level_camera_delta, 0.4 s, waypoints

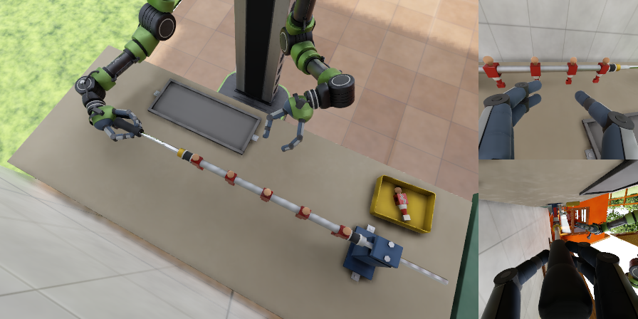R -353 758 386, 91 0 -42, 42 0 91, 19, tips 0 -19 144, 12 18 147, -12 17 146. L 108 710 326, -58 34 -74, -79 0 62, 51, tips 0 35 145, 12 -34 147, -12 -34 147. Base. Camera 889, -1 94 35, 100 1 0

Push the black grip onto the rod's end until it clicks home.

R535500483500500500485t500528487i500474488m500476489 L500500500500500500501t500500500i500499500m500500500 B500500500
